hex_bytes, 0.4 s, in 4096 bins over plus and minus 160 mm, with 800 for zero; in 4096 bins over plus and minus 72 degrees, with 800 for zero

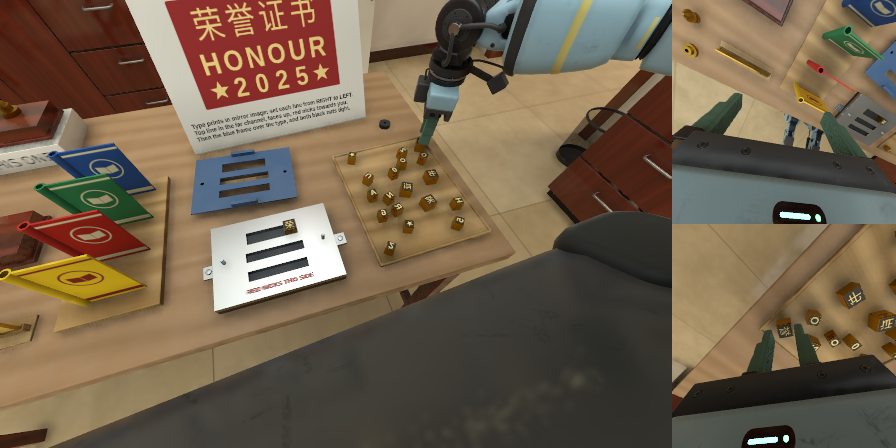R 194 373 464, 0 100 1, -23 1 -97, 29. L -437 189 104, 0 100 0, 85 0 53, 110. Base. Head -20 58. Camera 422, 0 85 53, 100 0 0

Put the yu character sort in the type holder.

7F08078CA80080080FBD9800800800800800800000800800800800800
